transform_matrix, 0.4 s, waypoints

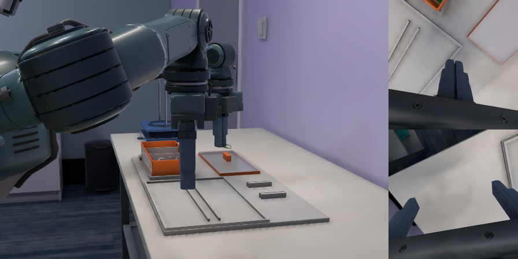R 393 -136 958, 0 0 -100, 0 100 0, 110. L 485 319 906, 2 -2 -100, 81 58 0, 1. Base. Camera 377 -887 1157, 4 98 -18, 100 -4 0
right matrix: -1.000 0.000 -0.001 0.393 0.000 1.000 0.004 -0.136 0.001 0.004 -1.000 0.958; gripper: 0.110
left matrix: -0.580 0.814 0.018 0.485 0.814 0.581 -0.018 0.319 -0.025 0.004 -1.000 0.906; gripper: 0.001
base: 0.000 0.000 0.000

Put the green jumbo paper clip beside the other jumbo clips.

right matrix: -1.000 0.000 -0.001 0.393 0.000 1.000 0.003 -0.136 0.001 0.003 -1.000 0.958
left matrix: -0.732 0.681 0.005 0.398 0.681 0.732 -0.002 0.438 -0.005 0.002 -1.000 0.907; gripper: 0.003
